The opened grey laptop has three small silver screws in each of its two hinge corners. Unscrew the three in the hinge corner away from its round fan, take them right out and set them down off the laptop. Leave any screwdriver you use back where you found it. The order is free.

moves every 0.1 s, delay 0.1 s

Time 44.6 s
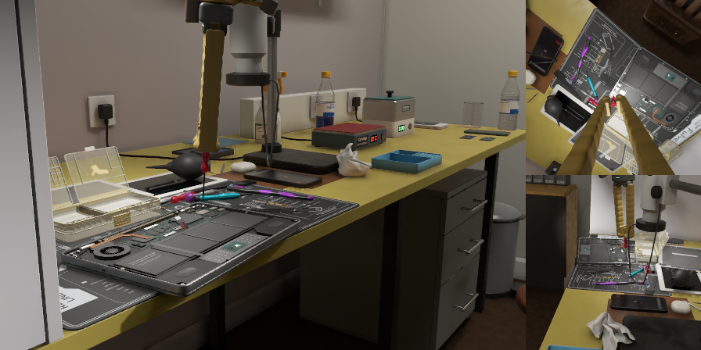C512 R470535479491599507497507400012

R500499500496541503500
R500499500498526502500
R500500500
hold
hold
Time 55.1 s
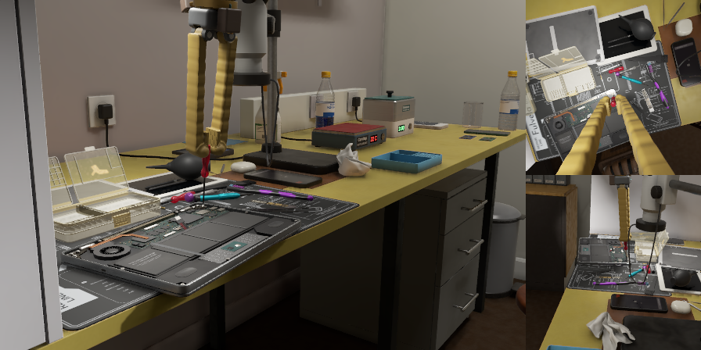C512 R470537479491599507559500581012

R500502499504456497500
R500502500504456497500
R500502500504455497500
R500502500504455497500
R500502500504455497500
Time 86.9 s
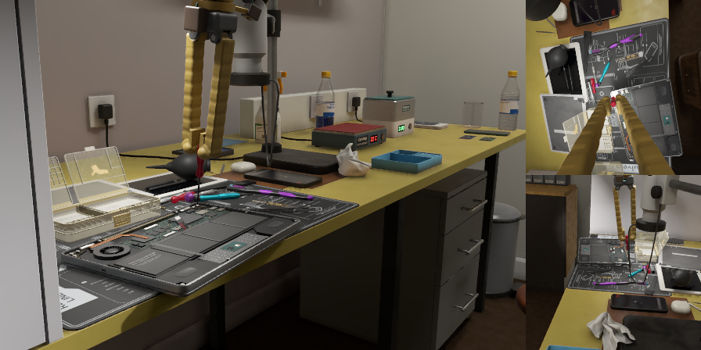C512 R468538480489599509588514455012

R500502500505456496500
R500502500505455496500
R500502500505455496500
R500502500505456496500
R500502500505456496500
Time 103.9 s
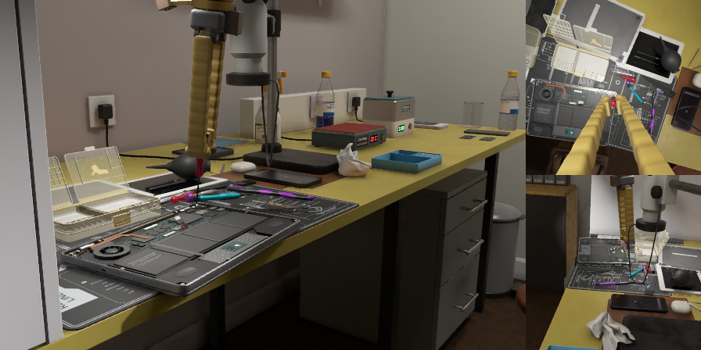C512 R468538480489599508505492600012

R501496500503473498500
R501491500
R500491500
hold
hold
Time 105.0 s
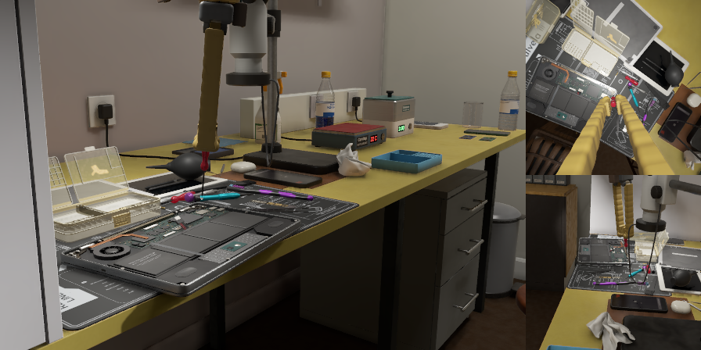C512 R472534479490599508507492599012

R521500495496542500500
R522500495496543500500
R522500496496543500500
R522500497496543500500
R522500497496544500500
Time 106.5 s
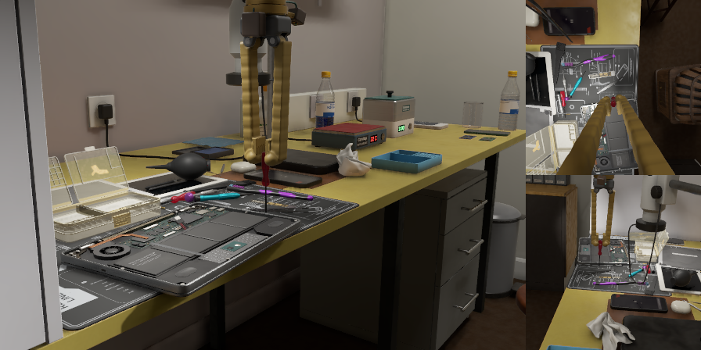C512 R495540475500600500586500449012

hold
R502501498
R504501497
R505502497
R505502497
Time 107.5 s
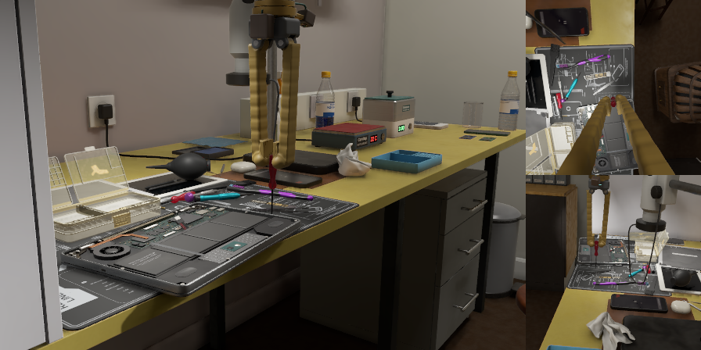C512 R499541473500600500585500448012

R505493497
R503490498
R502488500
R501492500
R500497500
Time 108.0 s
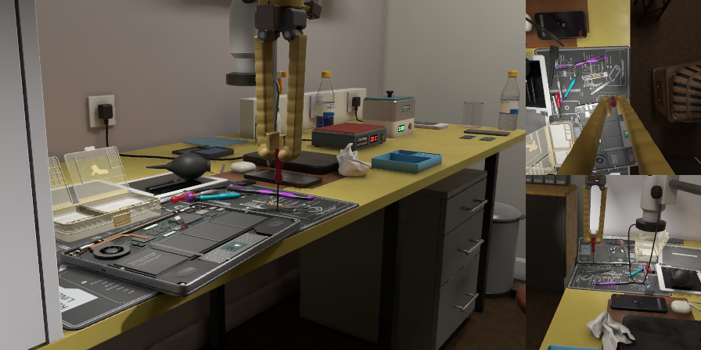C512 R501537472500600500585500448012

hold
hold
R497498500500504501500
R492496501501509501500
R485494502501518502500
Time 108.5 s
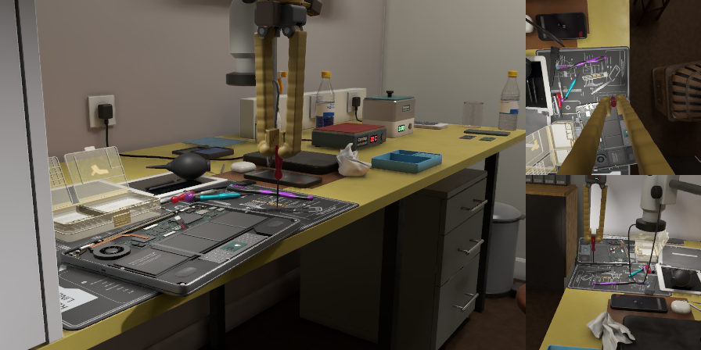C512 R501536472500600500584500445012

R478495503500528503500
R473497504500535505500
R471499504500539505500
R469499504500541505500
R469499504499541505500
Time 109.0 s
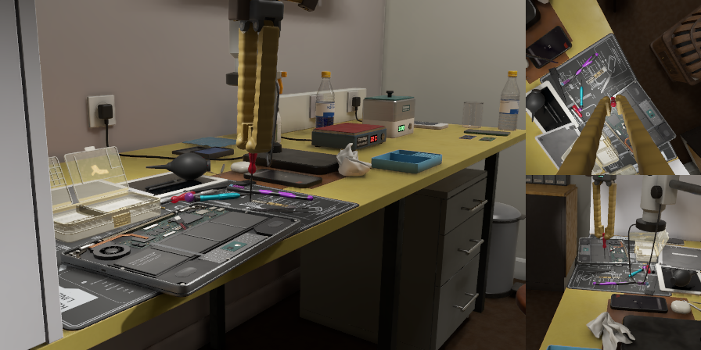C512 R487534474494600502537504407012

R470499503500540506500
R470499503500539506500
R471500503500537505500
R474501503499532504500
R481502503499522503500
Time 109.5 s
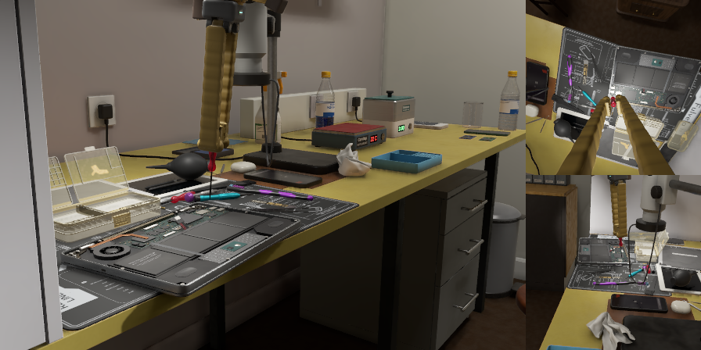C512 R471534476489599507466503406012

R490503503500511501500
R496502502500504501500
hold
R500500500
hold
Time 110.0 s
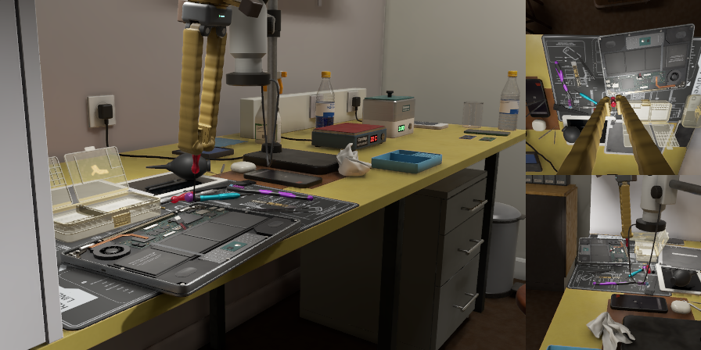C512 R467535477489599508451502413012

hold
R500500500
hold
R500503500
R499507500
R499507501
R500505501
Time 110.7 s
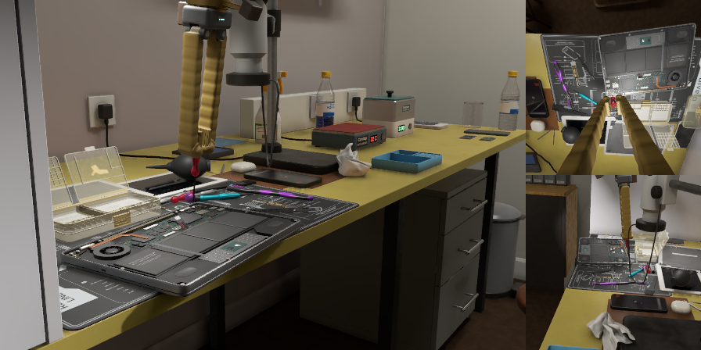C512 R466538477489599508452502413012

hold
hold
R501501501
R502502502500498499500
R502502502502484498500
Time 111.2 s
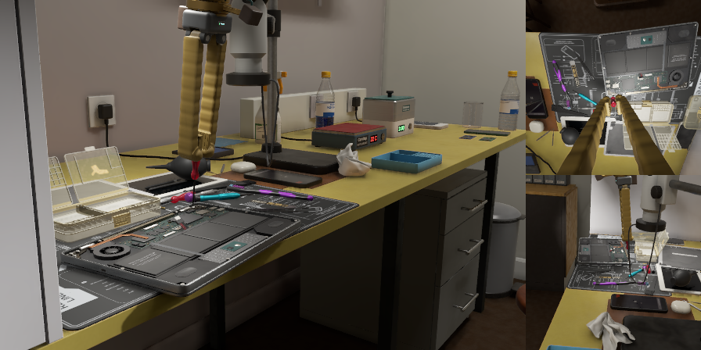C512 R467538477489599508453502412012

R501501501504467497500
R500501500505458496500
R500501500506456496500
R500501500506455496500
R500502500505455496500
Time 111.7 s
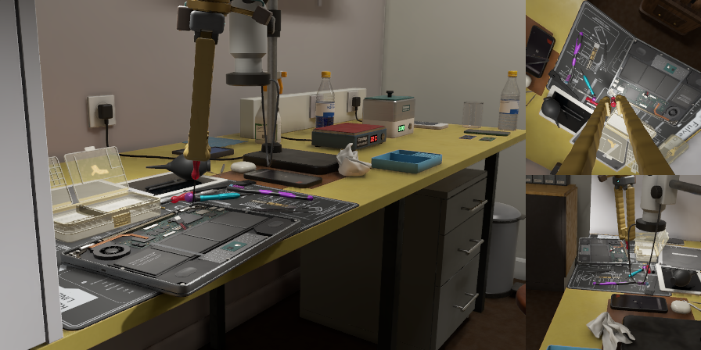C512 R467538477489599509515510402012

R500502500505455496500
R500502500505455496500
R500502500505456496500
R500502500505456496500
R500502500505455496500
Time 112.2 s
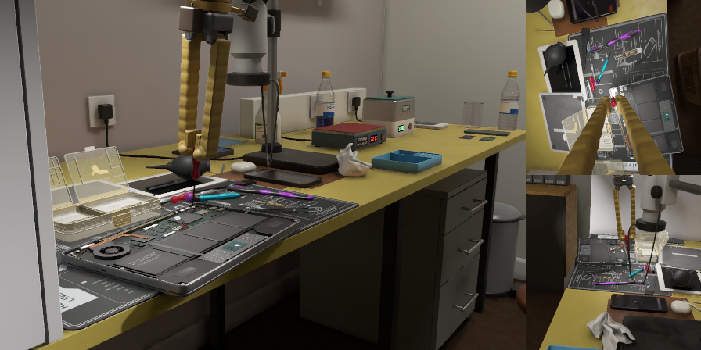C512 R467538477489599509583514446012

R500502500505455496500
R500502500505456496500
R500502500505456497500
R500502500505455496500
R500502500505455496500
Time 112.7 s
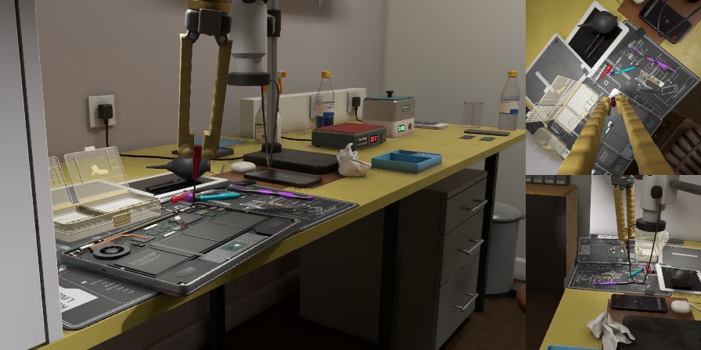C512 R467538477489599509594507534012

R500502500505456496500
R500502500505456496500
R500502500505455496500
R500502500505455496500
R500502500505456496500
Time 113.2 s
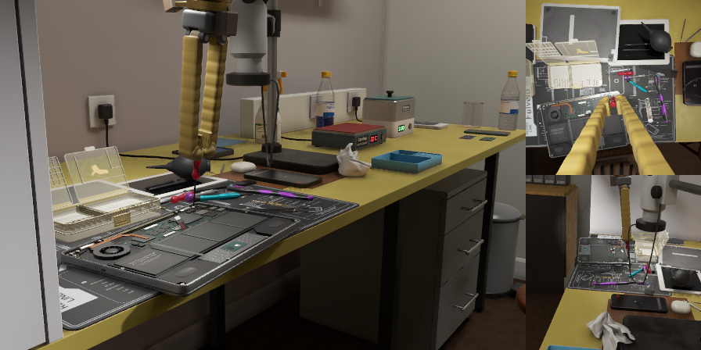C512 R467538477489599509538496592012

R500502500505456496500
R500502500505455496500
R500502500505455496500
R500502500505456496500
R500502500504456496500
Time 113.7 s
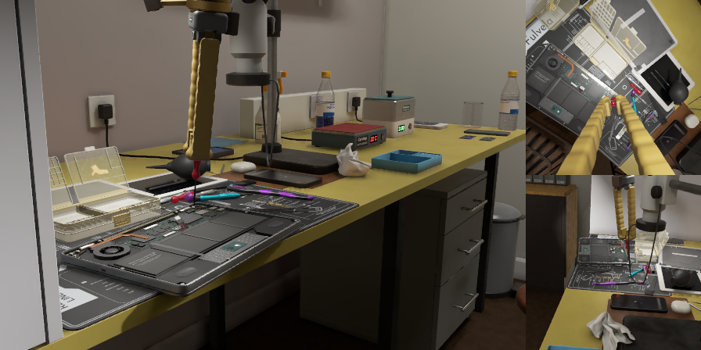C512 R467538477489599509458487590012

R500502500505455496500
R500502500505455497500
R500502500505456496500
R500502500505456496500
R500502500505455496500
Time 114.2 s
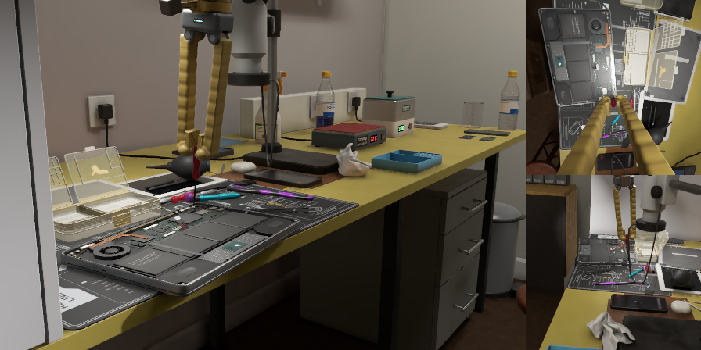C512 R467538477489599509405487528012

R500502500505455496500
R500502500505456496500
R500502500505456496500
R500501500504458497500
R500496500503472498500
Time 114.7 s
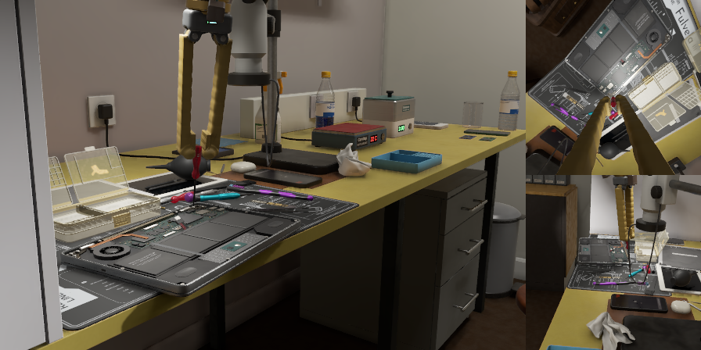C512 R467538477489599509414495449012

R500491500501489499500
R500491500
hold
hold
hold
R501500500498518502500
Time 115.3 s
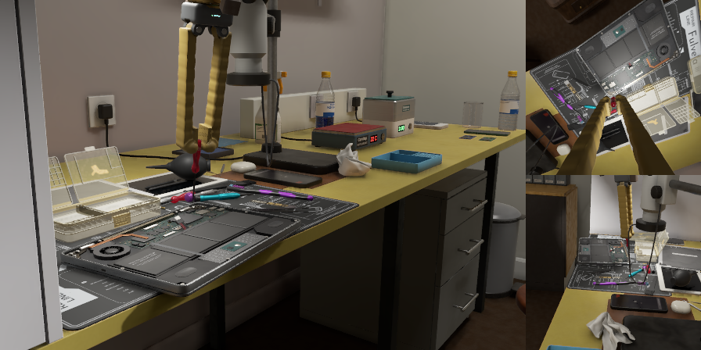C512 R467535477489599508419496441012

R501499500496536503500
R500499500495543504500
R500500500495544503500
R500500500495544503500
R500500499496544503500
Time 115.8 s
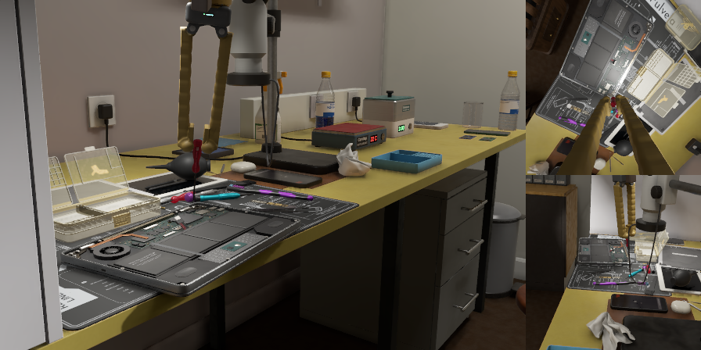C512 R467536477489599508401489506012

R500499499496544504500
R500499500495544504500
R500500500495544504500
R500500500495543504500
R500499500495543504500
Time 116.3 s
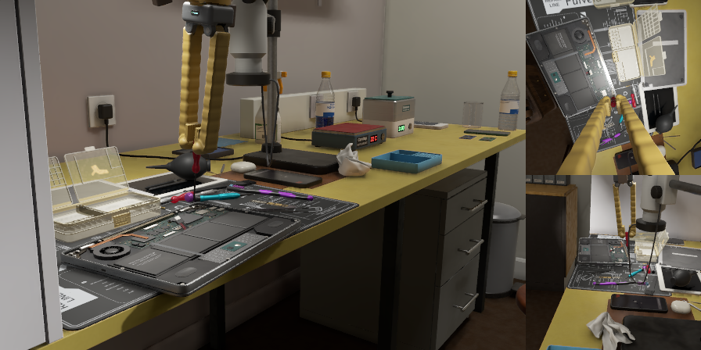C512 R467535477489599509432486572012

R500499500495544504500
R500500500495544503500
R500500500495544503500
R500500500495544504500
R500500500495544504500
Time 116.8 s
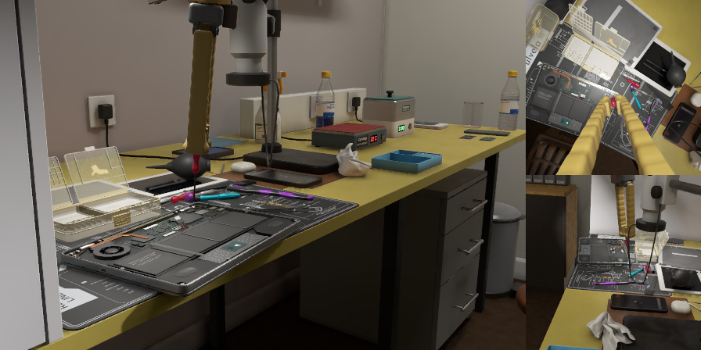C512 R467535477489599509516493598012

R500499500495544504500
R500499500495544504500
R501500500495544504500
R501500500495544504500
R500500500495544504500
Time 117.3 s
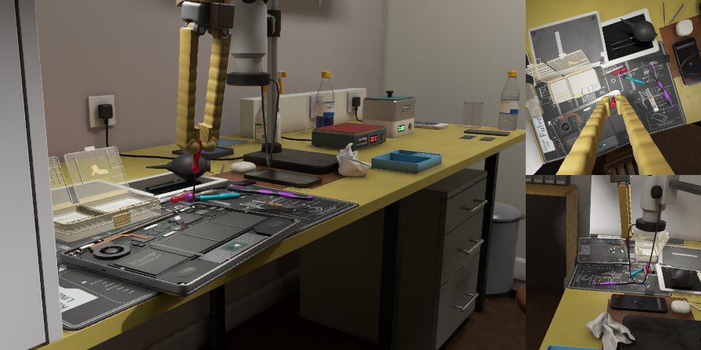C512 R467536477489599508584505555012

R500499500495544504500
R500500500495543503500
R500499500495543503500
R500500500495544504500
R500499500496544504500
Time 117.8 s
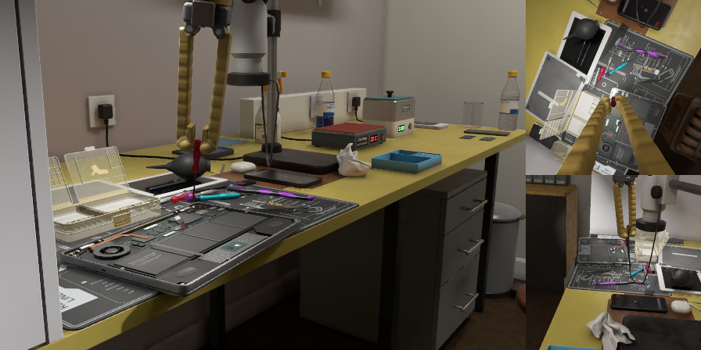C512 R467535477489599508596513475012

R500500500496544504500
R500500500495544504500
R500500500495544504500
R500499500495544504500
R500499500495544504500
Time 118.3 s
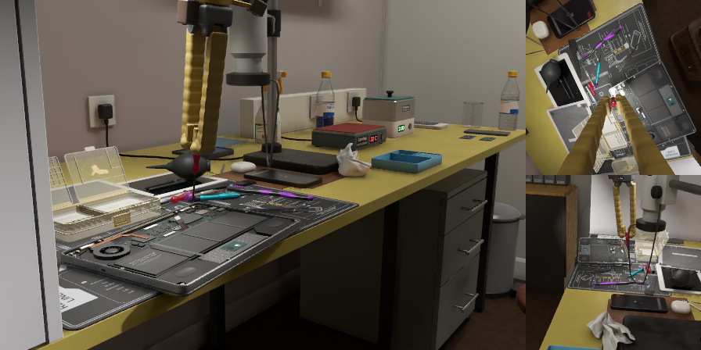C512 R467536477489599509545513412012

R500500500495544504500
R500500500495544503500
R501499500496544503500
R501499500496541503500
R500500499497525502500
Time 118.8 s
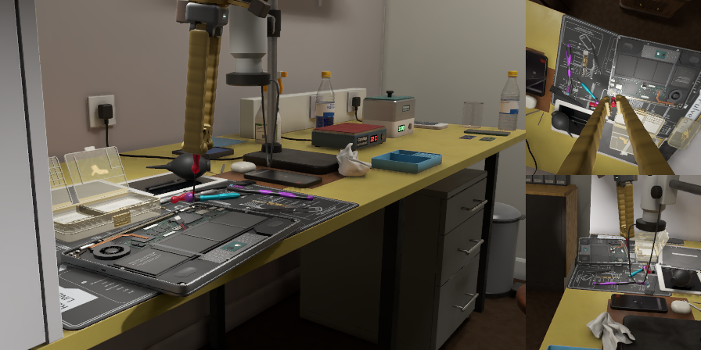C512 R467535477489599509472505404012

R500500499499509501500
hold
hold
R499506501
R499511501500497500500
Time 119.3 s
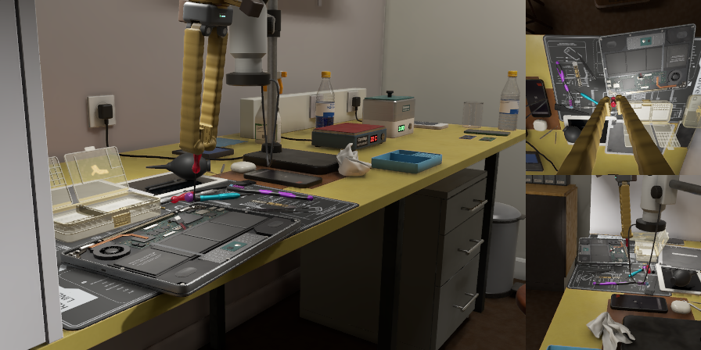C512 R467536477489599509451502413012

R500509500502482498500
R500502500504465497500
R500502500505457496500
R500502500505456496500
R500502500505456496500
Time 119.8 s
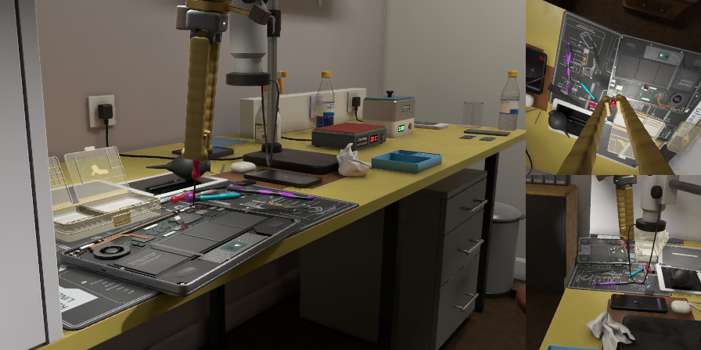C512 R467538477489599509501509400012

R500502500504455496500
R500502500504455496500
R500502500505456497500
R500502500505456497500
R500502500505455496500
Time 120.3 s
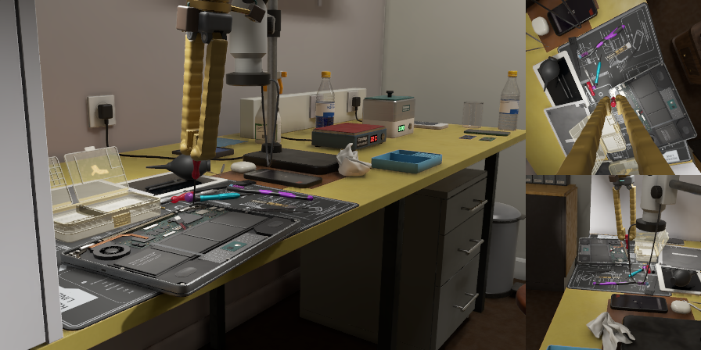C512 R467538477489599509574514434012

R500502500505455496500
R500502500505456496500
R500502500505456496500
R500502500505455496500
R500502500505455496500
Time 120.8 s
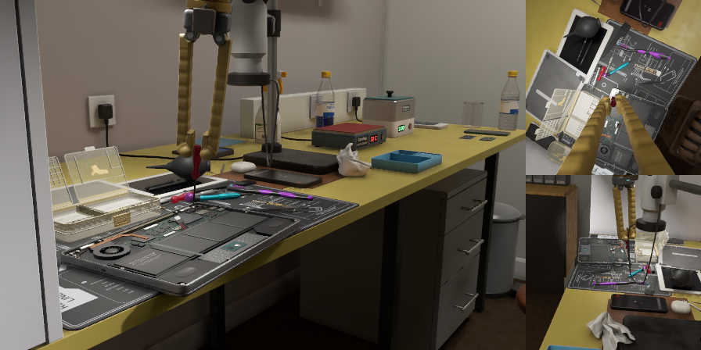C512 R467538477489599509599510511012

R500502500505456496500
R500502500505456496500
R500502500505455496500
R500502500505455496500
R500502500505456496500
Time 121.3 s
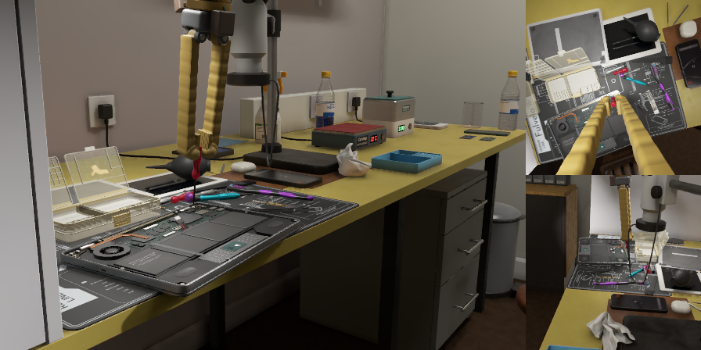C512 R467538477489599509558499581012

R500502500505456496500
R500502500505455496500
R500502500505455496500
R500502500505456496500
R500502500505456496500
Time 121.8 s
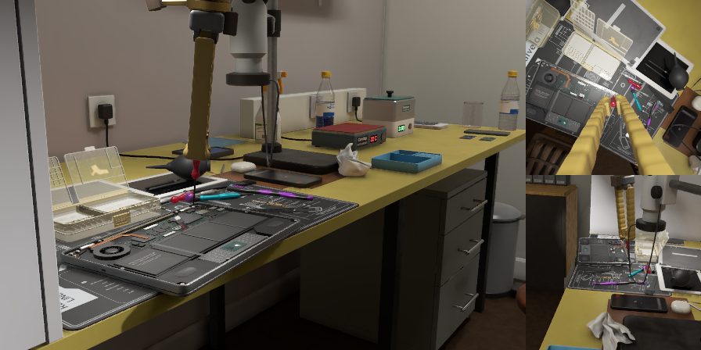C512 R467538477489599509480489597012

R500502500505456496500
R500502500505455496500
R500502500505455496500
R500502500505456497500
R500502500505456497500
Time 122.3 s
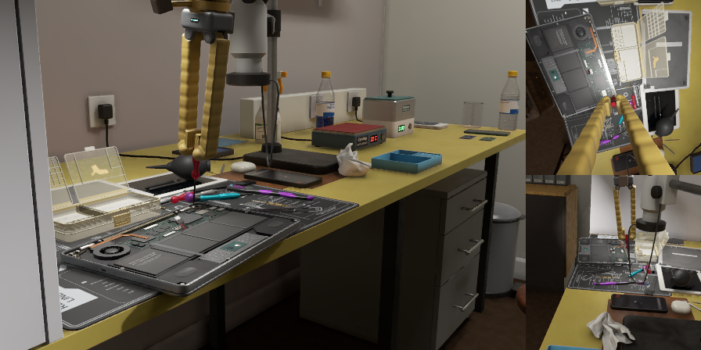C512 R467538477489599509414487550012

R500502500505455496500
R500502500505455496500
R500502500505456497500
R500502500505456497500
R500501500505458496500
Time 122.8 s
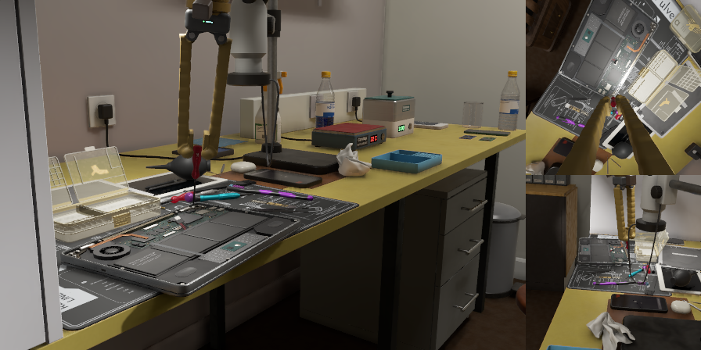C512 R467538477489599509405492470012

R500496499503473498500
R501491499501493500500
R500491500498517502500
R500496500496535503500
R500500500495542503500
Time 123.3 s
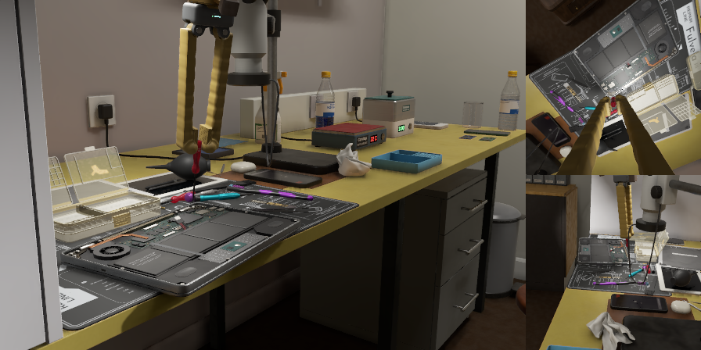C512 R467535477489599509413494451012

R500500500495544503500
R500499500495544503500
R500499500495544504500
R500500500495544504500
R500500500495544504500
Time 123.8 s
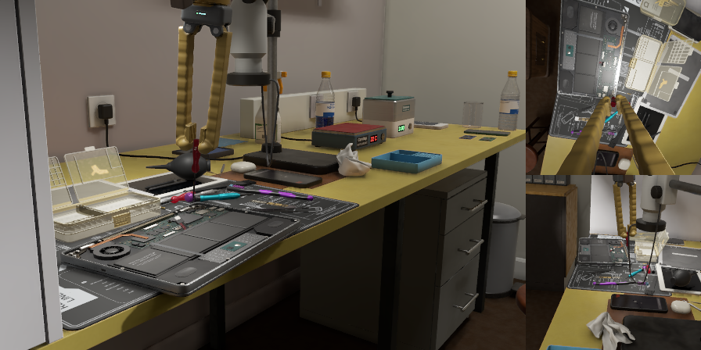C512 R467535477489599508408487538012

R500500500495543503500
R500499500495543503500
R500499500496544504500
R501500500496544504500
R501500500495544504500
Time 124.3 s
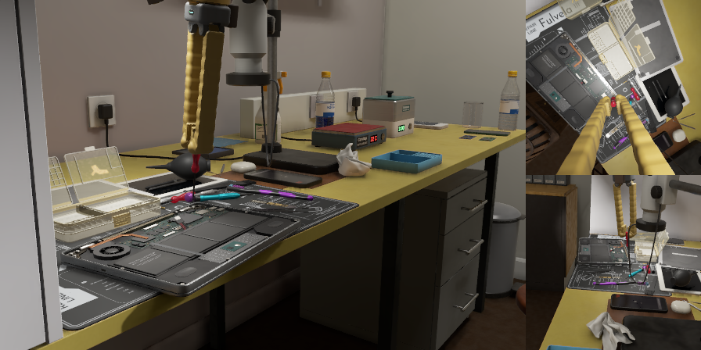C512 R467535477489599509467488594012

R500500500495544504500
R500499500495544504500
R500499500495544504500
R500500500495544504500
R500500500495544504500
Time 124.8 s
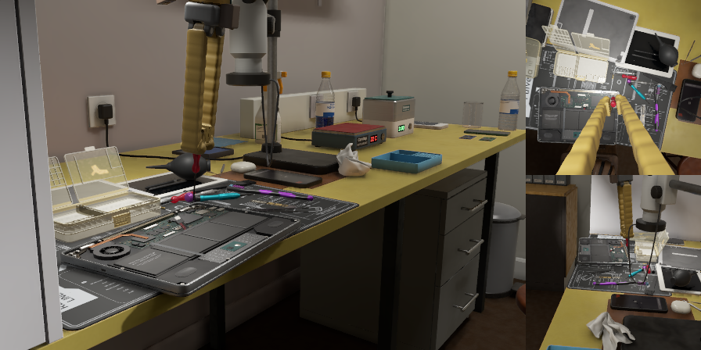C512 R467535477489599509547497588012

R500500500495544504500
R500499500495544504500
R500499500495543504500
R500500500495543504500
R501500500495544504500
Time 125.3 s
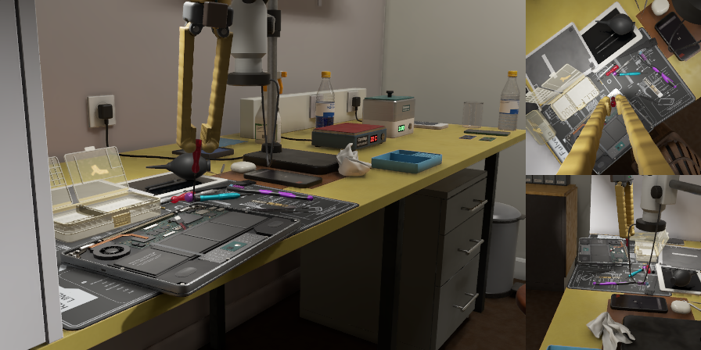C512 R467535477489599509596509525012

R501500500495544504500
R500499500495544504500
R500500500495544504500
R500500500495544504500
R500500500495544504500
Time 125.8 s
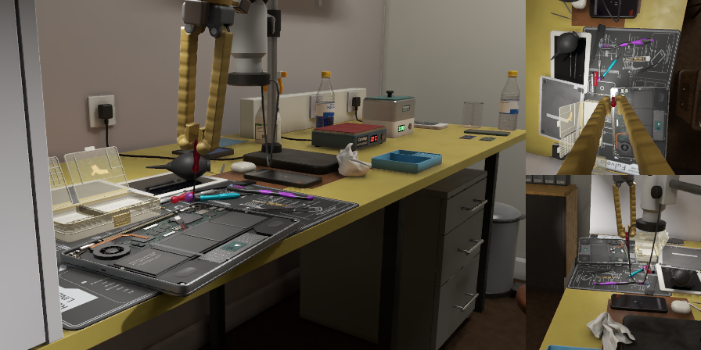C512 R467535477489599509587514452012

R500499500495544504500
R500499500495544503500
R500499500495544503500
R500500500495544504500
R501500499496543504500
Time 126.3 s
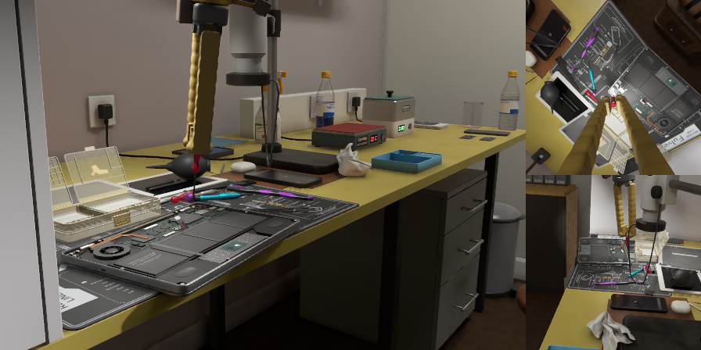C512 R467535477489599508514510401012

R501500499496543504500
R500499500496541503500
R499499500497526502500
hold
R500500500
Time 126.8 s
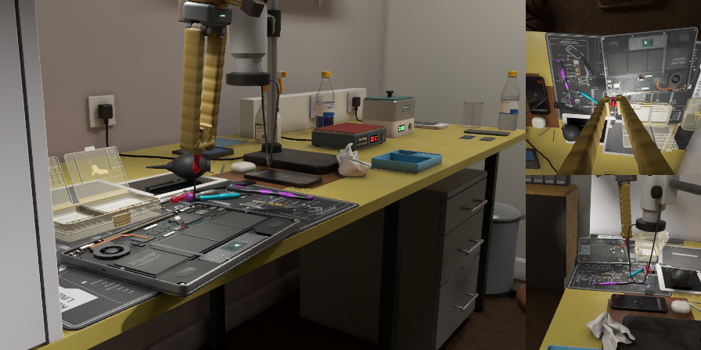C512 R467535477489599509452503412012

R501500500500500500500
R500501500
R499506500
R499510501500497500500
R500508501502482499500
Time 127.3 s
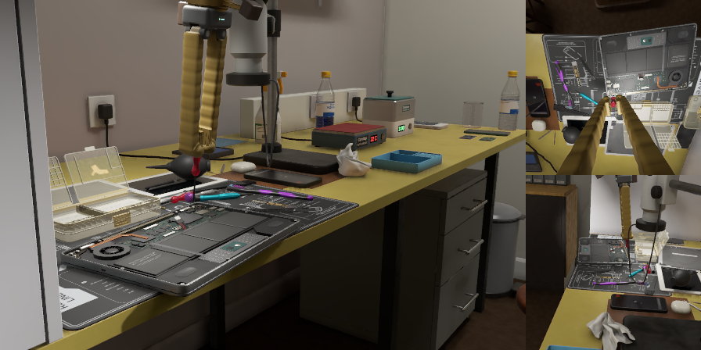C512 R467538477489599509453503412012

R500502500504466497500
R500502500505457496500
R500502500505455496500
R500502500505456496500
R500502500505456496500
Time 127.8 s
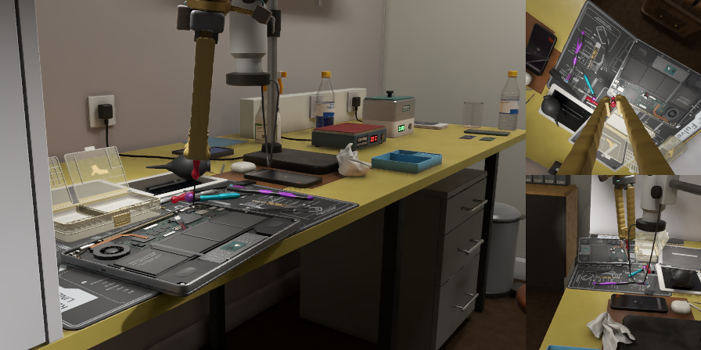C512 R467538477489599509525511404012

R500502501505455496500
R500502501505455497500
R500502500505456497500
R500502500505456496500
R500502500505455496500
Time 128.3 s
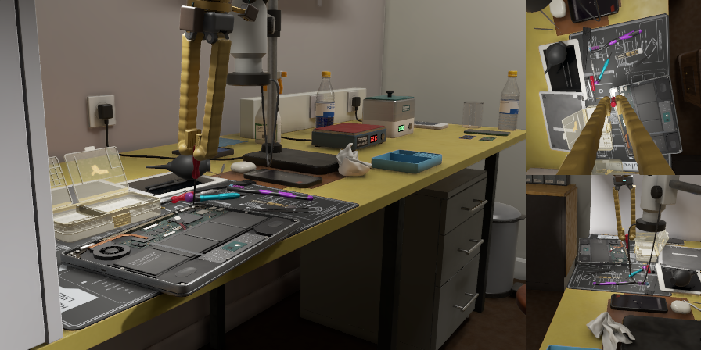C512 R467538477489599509584514447012

R500502500505455496500
R500502500505456496500
R500502500505456496500
R500502500505455496500
R500502500505455496500
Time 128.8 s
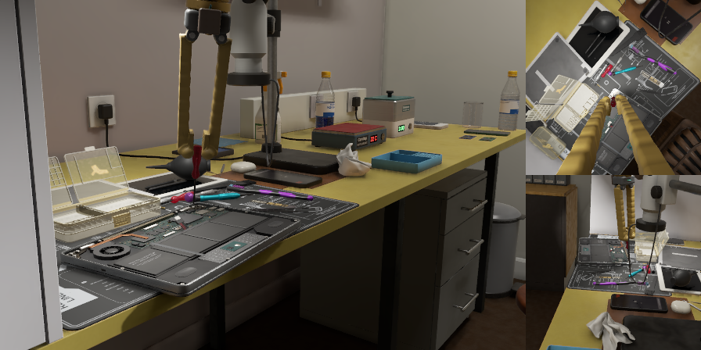C512 R467538477489599509593507535012

R500502500505455496500
R500502500505456497500
R500502500505456497500
R500502500505455496500
R500502500505455496500
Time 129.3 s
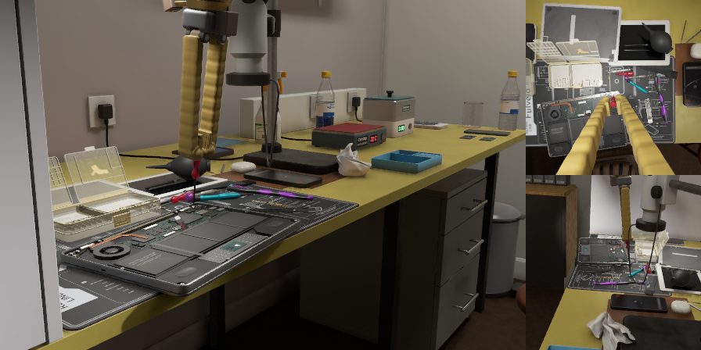C512 R467538477489599509537496593012

R500502500505456496500
R500502500505456496500
R500502500505455496500
R500502500505455496500
R500502500505455496500
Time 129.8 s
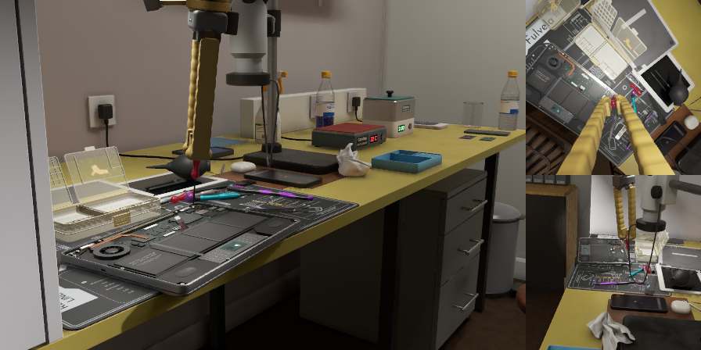C512 R467538477489599508456488589012

R500502500505456497500
R500502500505456497500
R500502500505455496500
R500502500505455496500
R500502500505455497500
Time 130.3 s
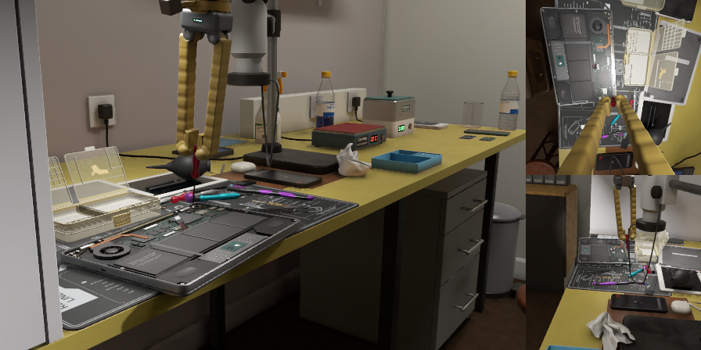C512 R467538477489599508404488527012

R500502500505456497500
R500502500505456496500
R500502500505455496500
R500501500505458497500
R500496500503474498500
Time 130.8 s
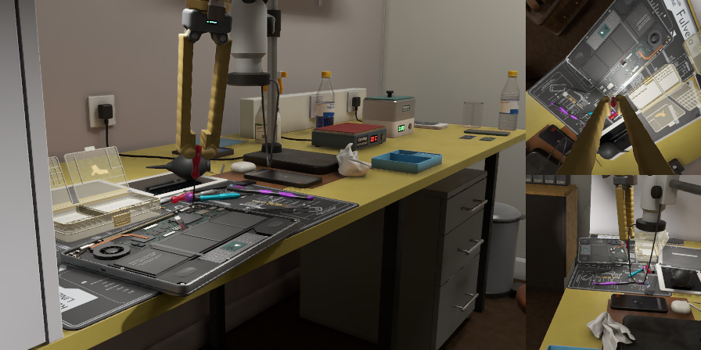C512 R467538477489599509415495448012

R500491500501493500500
R500491500498516502500
R500496500496535503500
R500500500495543503500
R501500500495544503500
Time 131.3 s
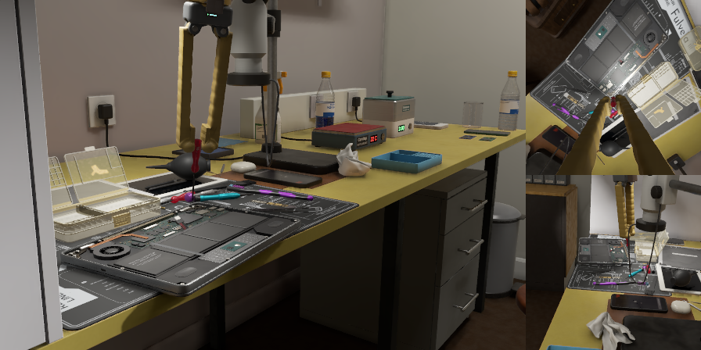C512 R467535477489599509404492473012

R501500500495543504500
R500499500495543504500
R500499500495544504500
R500500500495544503500
R500500500495544503500
